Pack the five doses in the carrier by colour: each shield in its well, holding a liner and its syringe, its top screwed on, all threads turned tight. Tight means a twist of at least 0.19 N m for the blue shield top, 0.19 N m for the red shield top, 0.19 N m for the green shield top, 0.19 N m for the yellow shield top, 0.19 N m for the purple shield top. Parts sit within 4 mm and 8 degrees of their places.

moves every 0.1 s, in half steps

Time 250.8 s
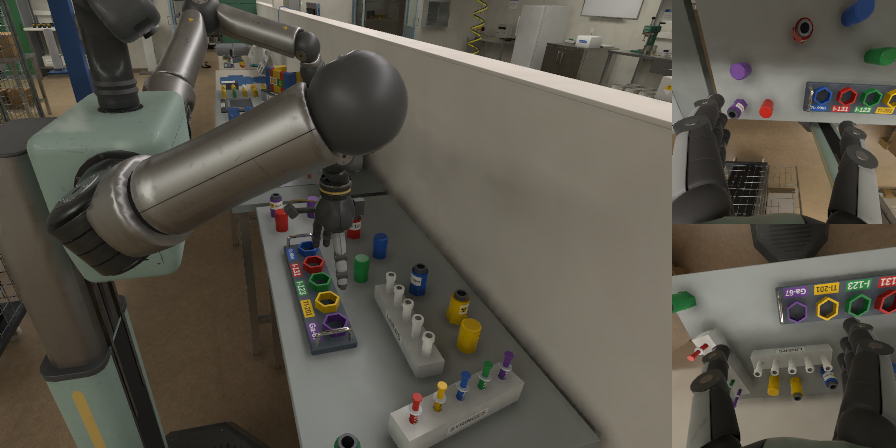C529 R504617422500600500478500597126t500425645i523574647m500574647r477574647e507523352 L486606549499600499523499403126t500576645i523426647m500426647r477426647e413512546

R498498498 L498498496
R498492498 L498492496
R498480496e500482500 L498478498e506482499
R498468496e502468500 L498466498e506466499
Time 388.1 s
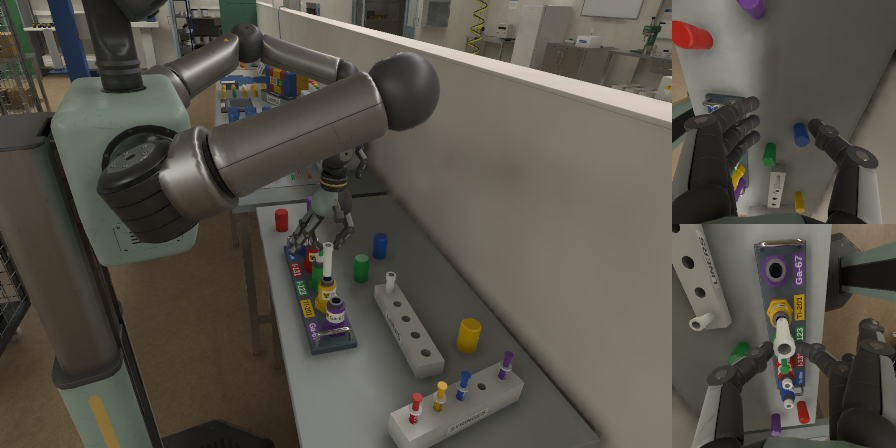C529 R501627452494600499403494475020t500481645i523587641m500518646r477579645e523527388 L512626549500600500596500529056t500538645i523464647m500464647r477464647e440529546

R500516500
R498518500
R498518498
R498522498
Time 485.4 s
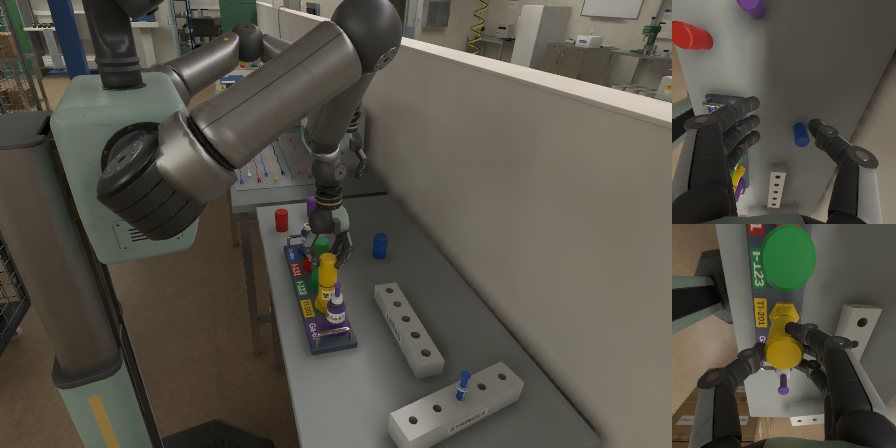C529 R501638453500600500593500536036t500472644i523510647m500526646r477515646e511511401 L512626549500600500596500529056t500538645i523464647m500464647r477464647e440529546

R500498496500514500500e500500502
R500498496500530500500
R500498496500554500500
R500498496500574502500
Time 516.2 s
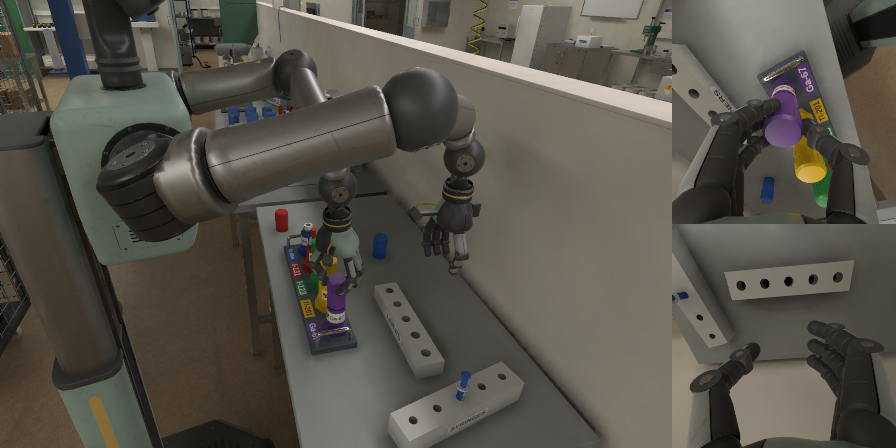C529 R565624435500600500475500597055t500463645i523535646m500535647r477535647e526530376 L504640431500600500405500531036t500527644i523488646m500473646r477484647e477539494

L496498502500552502500
L496498502500574502500
L496498502500590500500e495472488
L496498502502600500500
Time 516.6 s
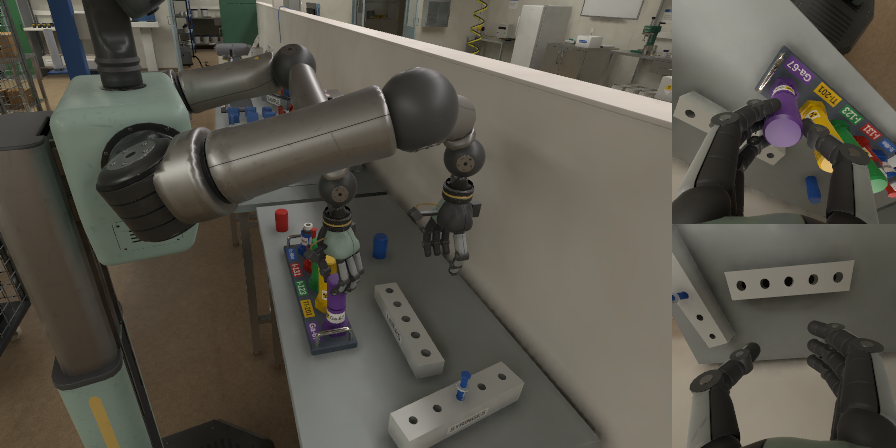C529 R565624435500600500475500597055t500463645i523535646m500535647r477535647e526530376 L504640431500600500433500574036t500527644i523488646m500473646r477484647e477535493

L496498502502604502500
L498498502502606502500e495472482
L498498502502606502500
L498498502502604500500e492468479
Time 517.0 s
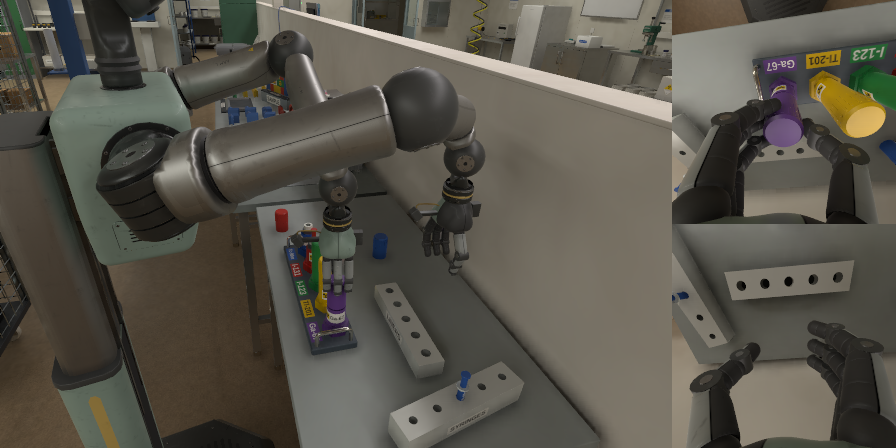C529 R565624435500600500475500597055t500463645i523535646m500535647r477535647e526530376 L504641431500600500504500600036t500527644i523488646m500473646r477484647e475528489

L498498502502604500500
L498498502502604500500
L500498502502606500500e497490488
L500498500502606500500e502504496
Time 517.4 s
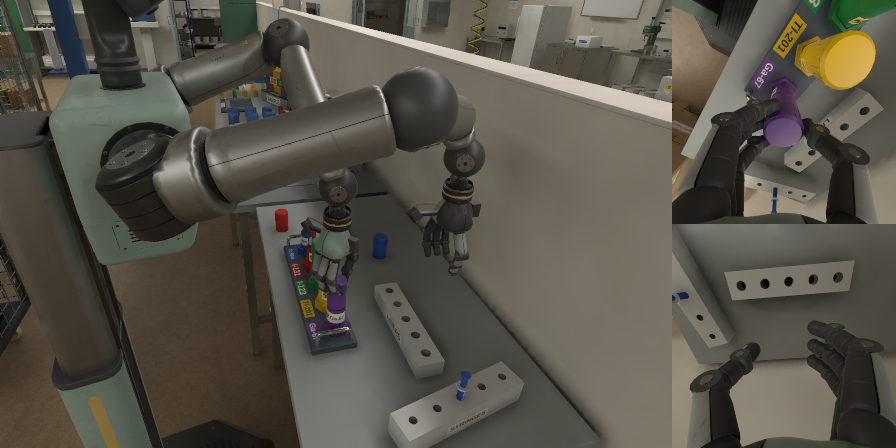C529 R565624435500600500475500597055t500463645i523535646m500535647r477535647e526530376 L504641431500600500574500568036t500527644i523488646m500473646r477484647e474523486

L500498500502604500500e501502494
L500498500502606500500e502504496
L498498500502606500500e502504496
L498498500502606498500e500500498
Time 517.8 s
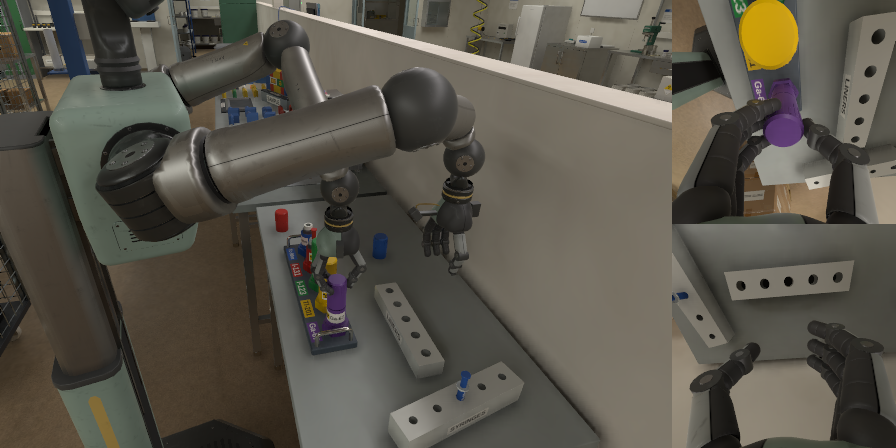C529 R565624435500600500475500597055t500463645i523535646m500535647r477535647e526530376 L504641431499600500600501496036t500527644i523488646m500473646r477484647e474524485

L498498498502606498500e502502498
L498498498502606500500e500498496
L498498498500606500500e502504500
L498498498500606498500i500514494r500517493e500502500
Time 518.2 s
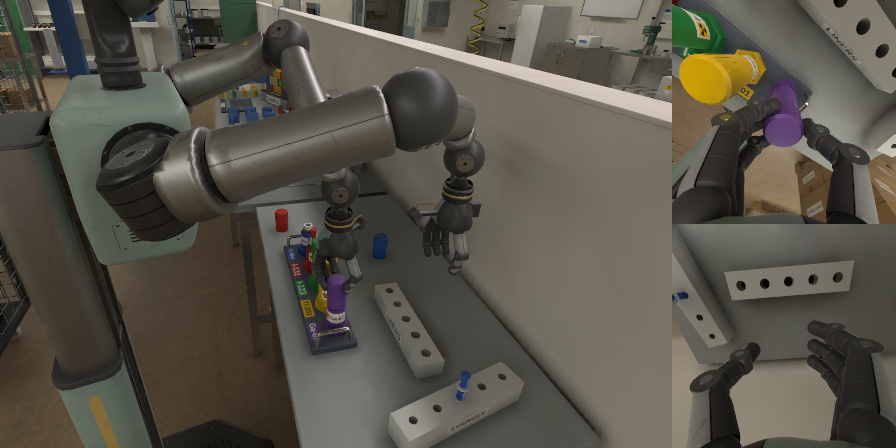C529 R565624435500600500475500597055t500463645i523535646m500535647r477535647e526530376 L504641431499600500568501426036t500527644i523488646m500473646r477484647e474524485

L498498498500604498500e500502500
L496498498500606500500e502506502
L496498498500606500500e500498498
L496498498500606500500e500498498
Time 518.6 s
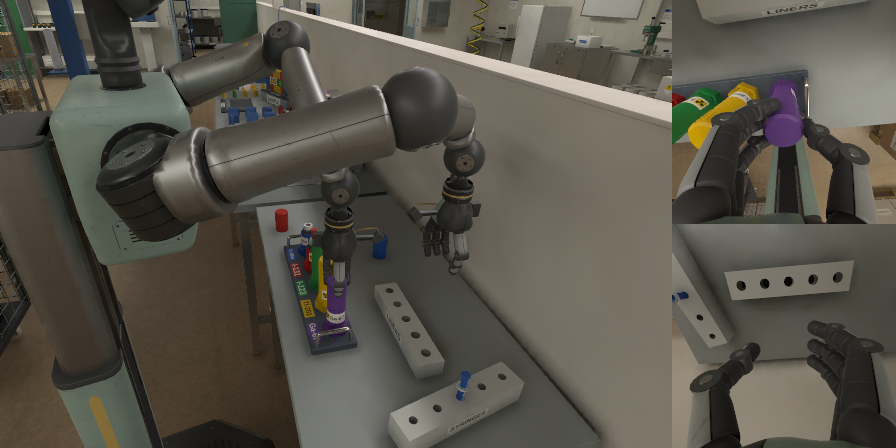C529 R565624435500600500475500597055t500463645i523535646m500535647r477535647e526530376 L504641431499600500496500400036t500527644i523488646m500473646r477484647e474524484

L496498498500606498500e500498498
L496498498500604500500e502506502
L496498500500594500500
L496496500500584500500
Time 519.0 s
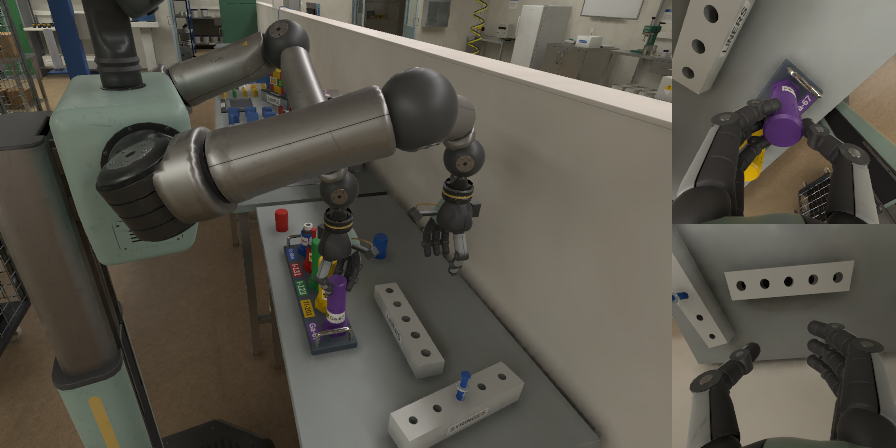C529 R565624435500600500475500597055t500463645i523535646m500535647r477535647e526530376 L504641431500600500429500430036t500527644i523488646m500473647r477484647e474523484

L496496500500564500500
L496496500500540500500t500478492i500511496m500514496r500514495
L496496500500520500500t500492498i500504499m500505499r500505499
L496494502t500501500i500499500m500499500r500499500
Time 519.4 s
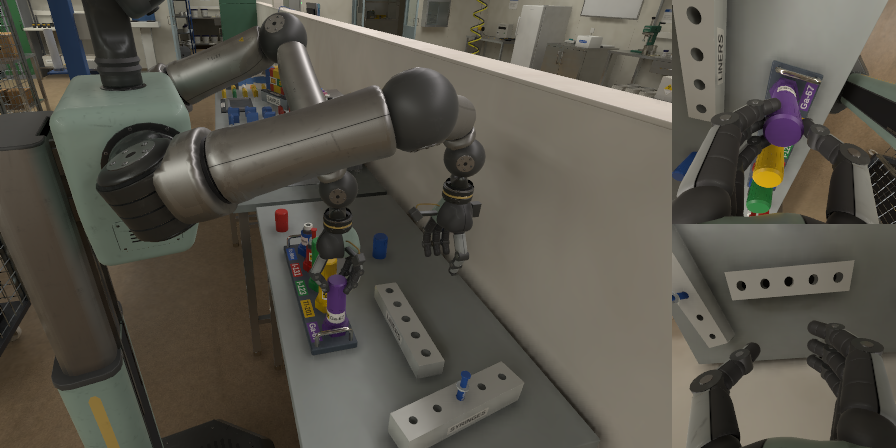C529 R565624435500600500475500597055t500463645i523535646m500535647r477535647e526530375 L504641431500600501409500458037t500527644i523487647m500472647r477484647e473520481

hold
L498496502498498500500
L498496502500486500500t500500499i500500499m500499500r500500499
L498496504500472500500t500502500i500497500m500497500r500497500
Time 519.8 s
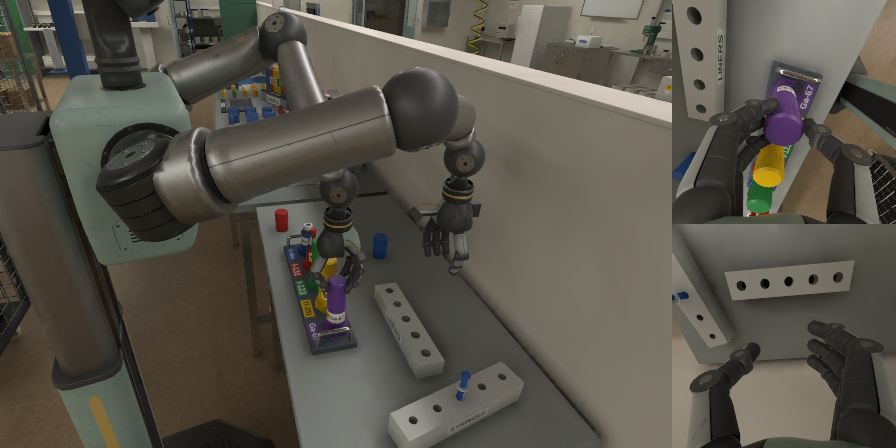C529 R565624435500600500475500597055t500463645i523535646m500535647r477535647e526530376 L504641431500600500411500455041t500529644i523486647m500471647r477482647e473520482

L496498504500450498500t500507500i500491500m500494500r500491500
L496498504500432498500t500512500i500482499m500491500r500484499
L496500502498416500500t500512500i500478499r500485499
L498500502498404500500t500506501i500486500m500496500r500491500
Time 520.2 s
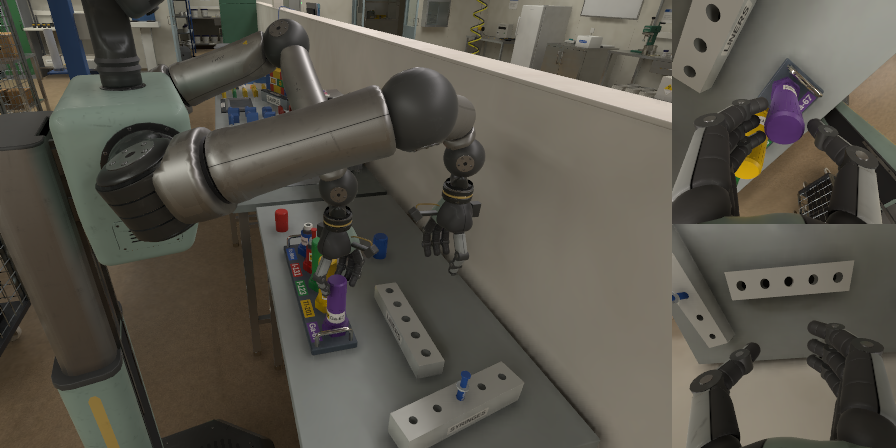C529 R565624435500600500475500597055t500463645i523535646m500535647r477535647e526530376 L504641431500600500442500419058t500539645i523470646m500463647r477469646e474524486

L496500502500398500500t500501500i500495500m500500499
L496498500500398498500t500498500i500502500m500502500r500502500
L496498502500400498500t500495500i500505500m500505500r500505500
L496498504500398498500t500495500m500505500r500505500
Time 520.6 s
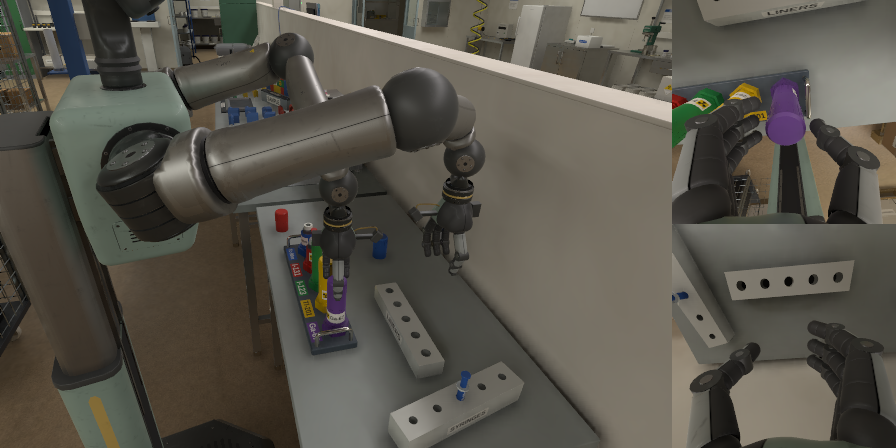C529 R565624435500600500475500597055t500463645i523535646m500535647r477535647e526530376 L504641431500600500504500400059t500540645i523465646m500463646r477466647e476531491

L496500502500398500500t500495500i500505500m500505500r500505500
L498500502498400500500t500495500i500505500m500505500r500505500
L498498502498400498500t500495500m500505500r500505500
L498498500500400498500t500495500i500505500m500505500r500505500
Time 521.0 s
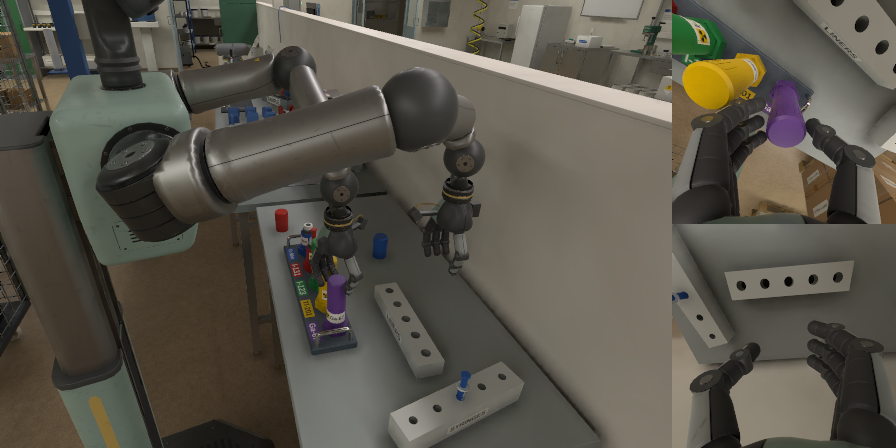C529 R565624435500600500475500597055t500463645i523535646m500535647r477535647e526530376 L504641432500600500578500437046t500534645i523472646m500470647r477473647e477538494

L496500500500408500500t500495500i500504500m500505500r500505500e502506498
L496500500500420500500t500495500i500504500m500505500r500505500
L496498500500440498500t500501500i500504500m500499500r500505500e500502500
L496498498498462498500t500501500i500504500m500500499r500505500
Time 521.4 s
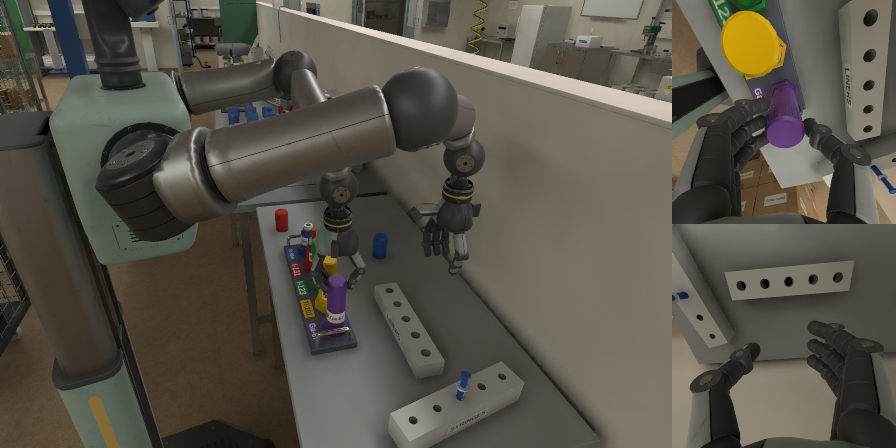C529 R565624435500600500475500597055t500463645i523535646m500535647r477535647e526530376 L504641432500600500600500491040t500531645i523476646m500472647r477479647e477540494

L498498502500480500500i500504500r500505500
L498500502i500504500r500500499
L498500502500500500500i500504500m500499500r500499499
Li500504501
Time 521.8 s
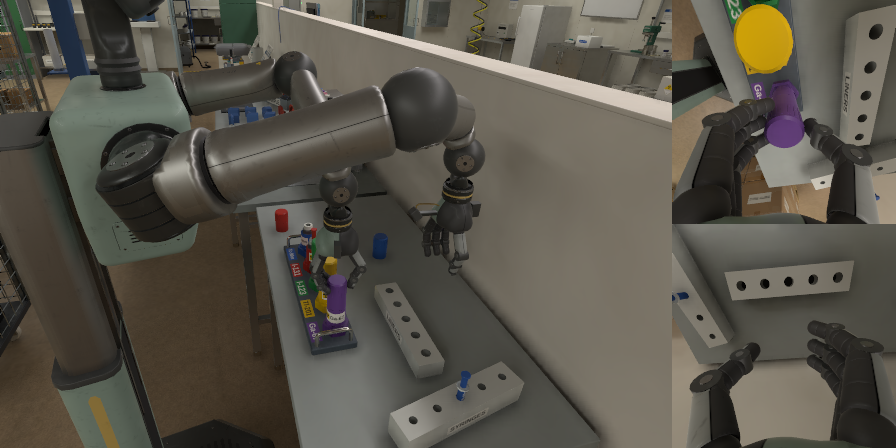C529 R565624435500600500475500597055t500463645i523535646m500535647r477535647e526530376 L504641432500600500600500500042t500531645i523481646m500472646r477479647e477540495

Li500504500
Li500505500
Li500506500
Li500505500r500499500
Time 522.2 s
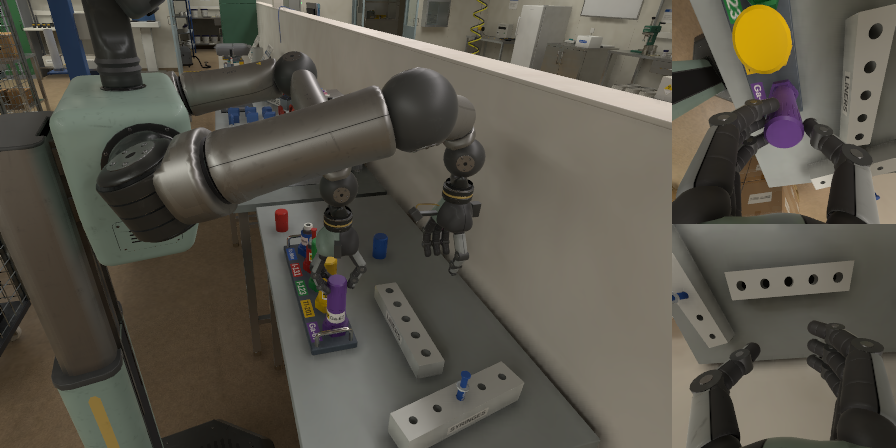C529 R565624435500600500475500597055t500463645i523535646m500535647r477535647e526530376 L504641432500600500600500499043t500531645i523486647m500471646r477479646e477540495

Li500505500
Li500506500
hold
Lt500499500
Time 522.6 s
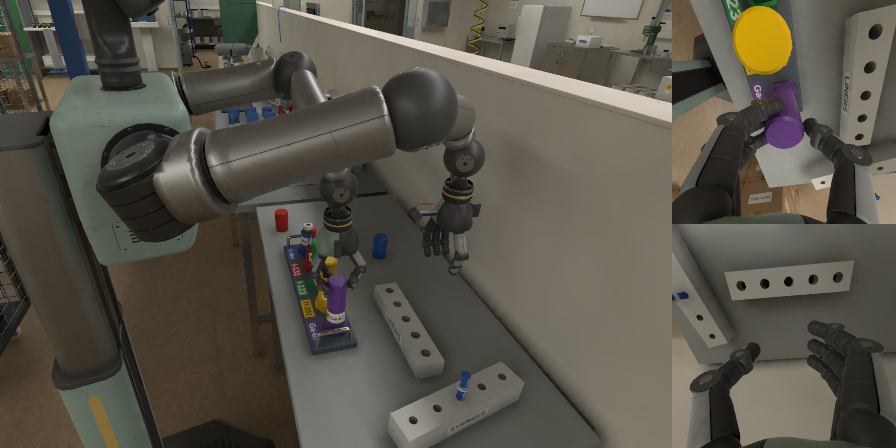C529 R565624435500600500475500597055t500463645i523535646m500535647r477535647e526530376 L504641432500600500600500499043t500531645i523492647m500471646r477478646e477540495

Lt500491498i500504498m500504500r500504499
Lt500485496i500507496m500507499r500507498
Lt500485496i500507496m500507499r500508498
Lt500483495i500508496m500509498r500509497
Lt500481494i500508497m500511498r500511497
Lt500479493i500509496m500511497r500512497
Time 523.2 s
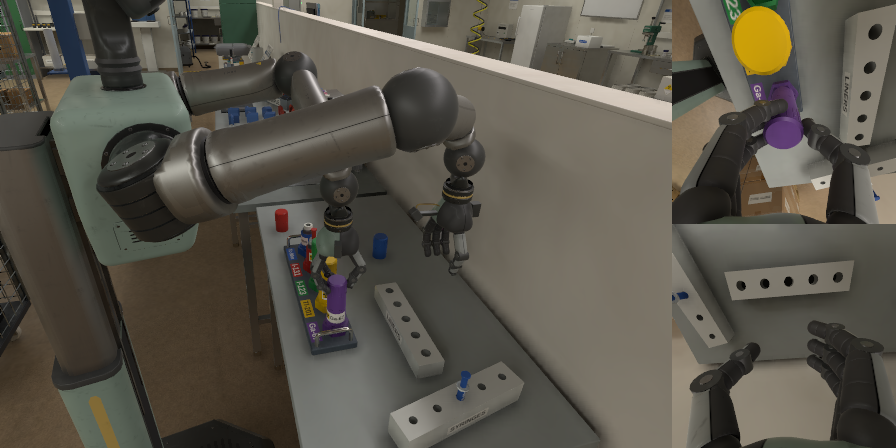C529 R565624435500600500475500597055t500463645i523535646m500535647r477535647e526530376 L504641432500600500600500499037t500528644i523496645m500473646r477479646e477540495

Lt500478493m500513497r500513497
L496498498500502500500i500505498r500513496
L496498500500512500500t500476491i500505498m500515496r500515495
L498498500500524500500t500477491
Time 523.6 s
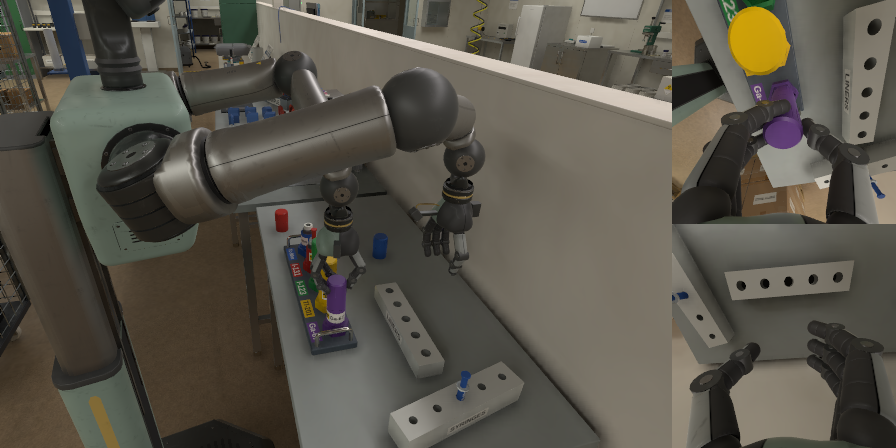C529 R565624435500600500475500597055t500463645i523535646m500535647r477535647e526530375 L504641432500600500600500493037t500527644i523498645m500473646r477479646e477540494

L498498500500544500500t500479492i500503499m500514496r500514495
L498498500500560500500
L500498500500570500500
L500498498502576498500
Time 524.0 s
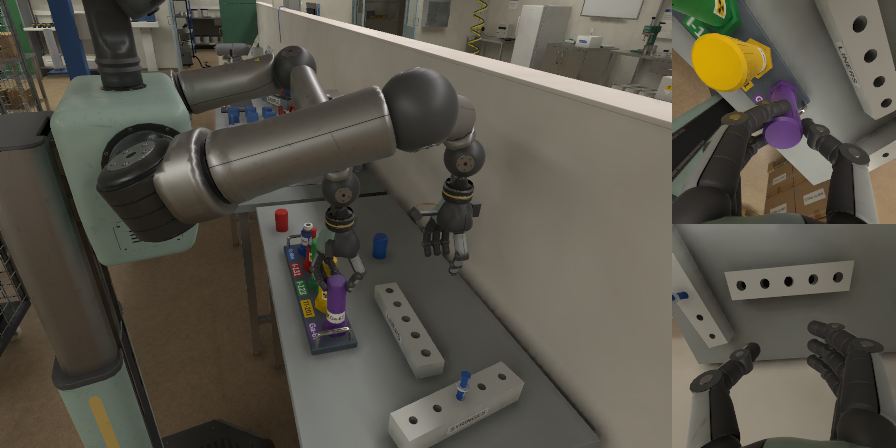C529 R565624435500600500475500597055t500463645i523535646m500535647r477535647e526530375 L505641432499600500587501450037t500527644i523498645m500472646r477479646e477537493

L500498498502578498500
L500498498500578500500e497476484
L500498498500578500500
L498498498500580500500
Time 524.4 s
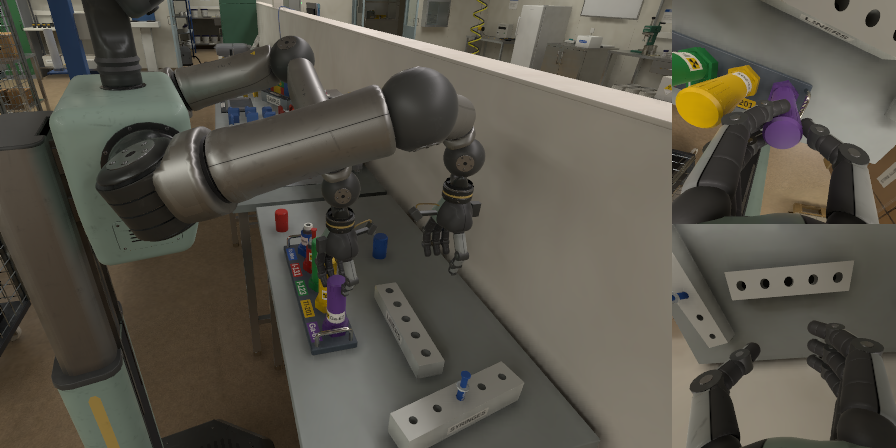C529 R565624435500600500475500597055t500463645i523535646m500535647r477535647e526530376 L505641431500600500544500410037t500527644i523497645m500472646r477479646e476532490

L498498498500580500500t500477491m500516495r500516494
L500498498500578500500t500474489i500505498m500518495r500517494
L500498498500576500500t500471488i500506498m500520494r500519493
L500496498500570500500m500521494
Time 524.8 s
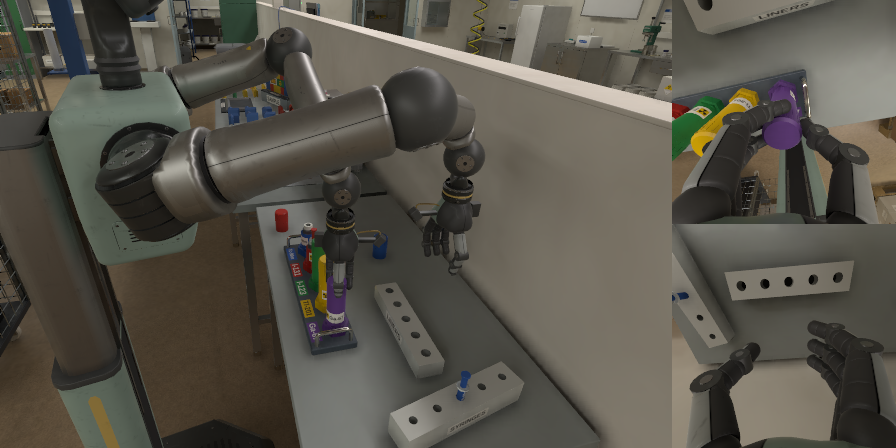C529 R565624435500600500475500597055t500463645i523535646m500535647r477535647e526530376 L505641430499600500490500400036t500525644i523499645m500472646r477480646e475527486

L498496500500556498500
L500496500500540498500r500517494
L502498502500522498500m500522493r500518493
Lr500516494
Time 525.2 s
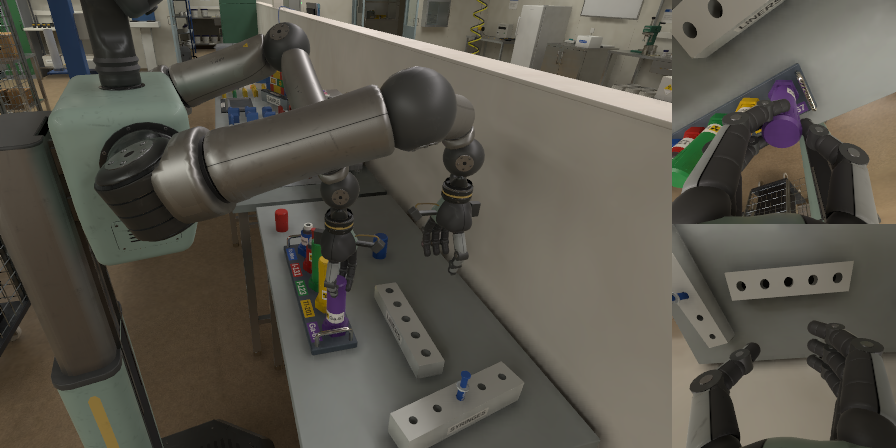C529 R565624435500600500475500597055t500463645i523535646m500535647r477535647e526530376 L504641430500600501469500405036t500525644i523497645m500472647r477482646e475525484

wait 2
Lt500486495i500503498m500511497r500508497
Lt500501500i500501500m500501500r500501500
L504500502i500499500m500499500r500499500
L504496502
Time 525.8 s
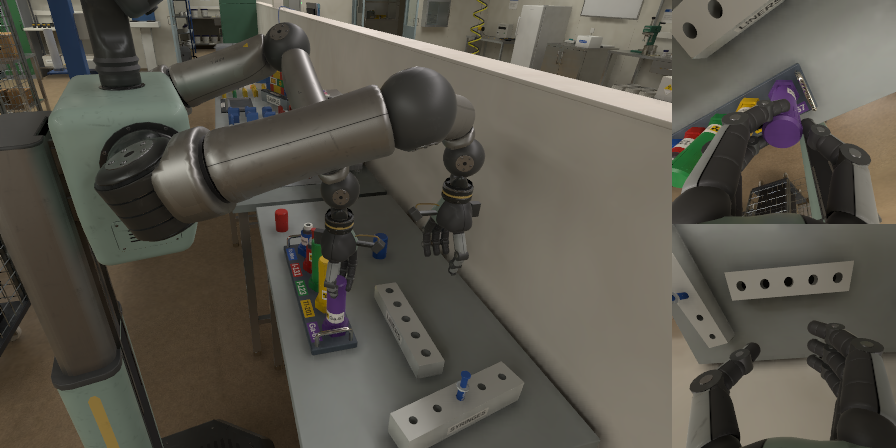C529 R565624435500600500475500597055t500463645i523535646m500535647r477535647e526530376 L504641430499600501468500405040t500528644i523497645m500470647r477482646e475525484

L502484502t500499500i500498500m500499500r500498500
L500468504500500498500
L491448517500490500500t500502499i500495500m500496500r500499499
L483436534498476500500t500507500i500489501m500493500r500492499e475460542
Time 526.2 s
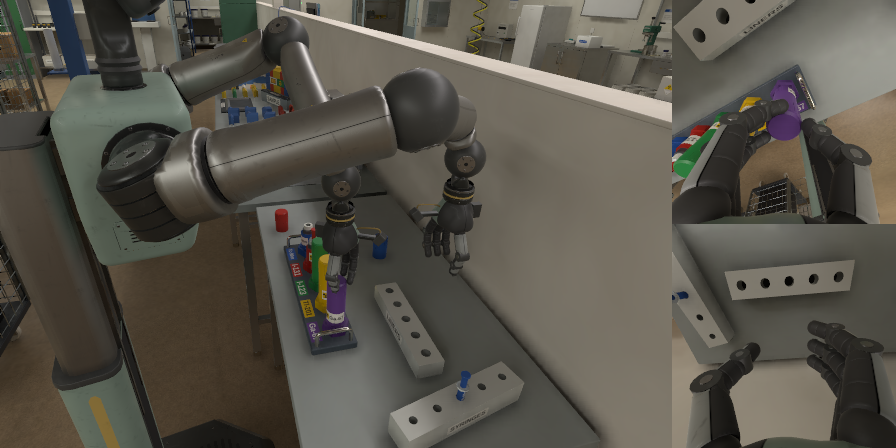C529 R565624435500600500475500597055t500463645i523535646m500535647r477535647e526530376 L505636431500600500470500405043t500530644i523495645m500469647r477478646e473521487

L471448561498456500500t500511500i500482501m500490500r500487500
L463470581498442500500t500513501i500480501m500489500r500486501
L460492598498432500500i500479501m500491500r500490501
L458504602498426502500t500505500i500482500m500496500r500494500
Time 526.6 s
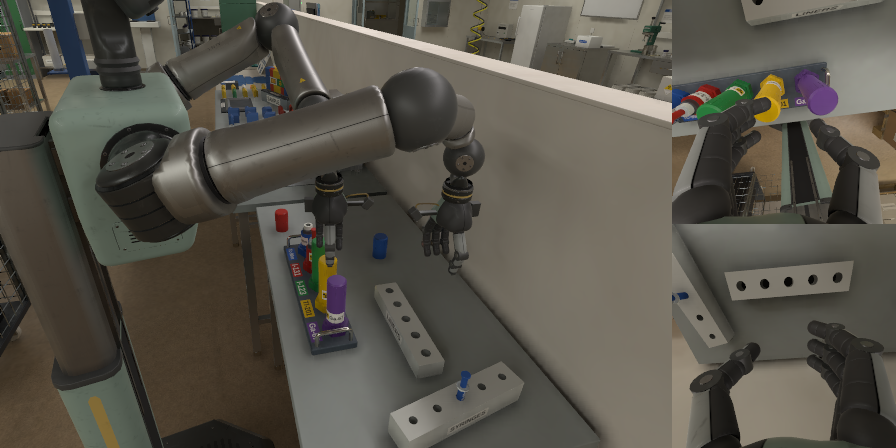C529 R565624435500600500475500597055t500463645i523535646m500535647r477535647e526530376 L499628448501600499510499401066t500541645i523474647m500458647r477464647e466517505

L458510602500424502500t500501500i500487500
L458508600500424502500t500499500i500493500m500501500e457512590
L456508600500424502500t500498500m500502500e449512589
L456508600500424500500m500503500e441514587
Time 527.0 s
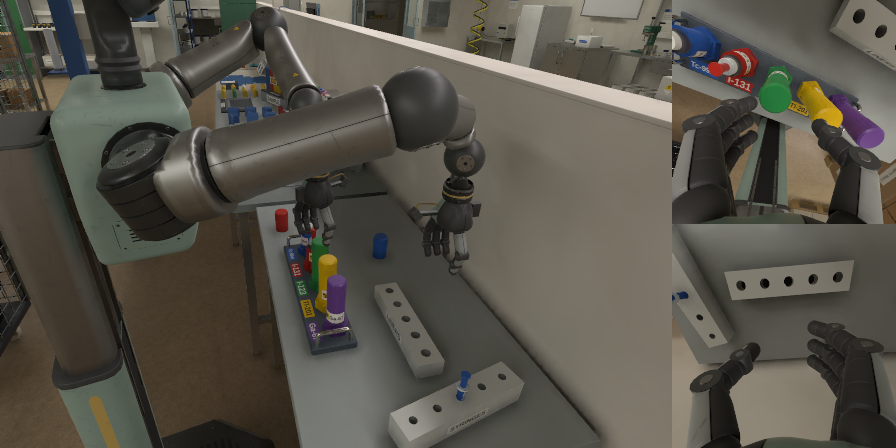C529 R565624435500600500475500597055t500463645i523535646m500535647r477535647e526530375 L490630470500600499562499422067t500542645i523461647m500457647r477461647e456520526

L456510602500424500500m500503500e433518586
L458508602498424502500m500503500e427520582
L458508602498424502500e422520575
L458508602500426502500
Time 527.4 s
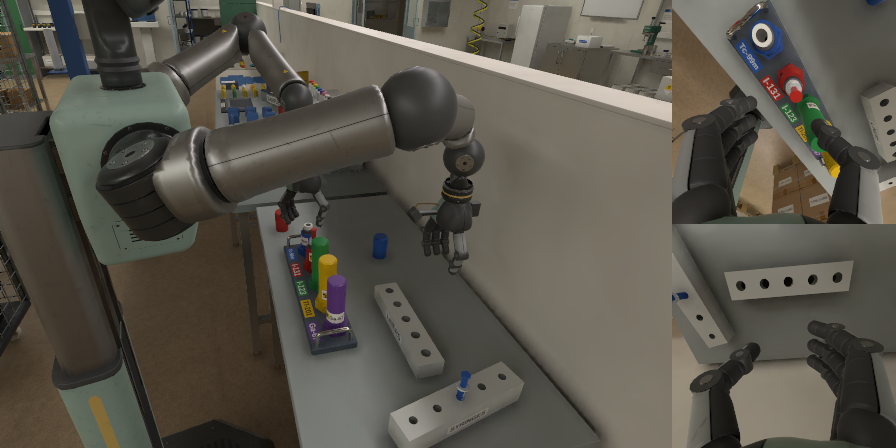C529 R565624435500600500475500597055t500463645i523535646m500535647r477535647e526530375 L482632492500600498595499469063t500541645i523461647m500460647r477461647e440524544

L458508600500426502500
L458506600500424502500
L458508600500426502500
L458508600500426502500e413524537
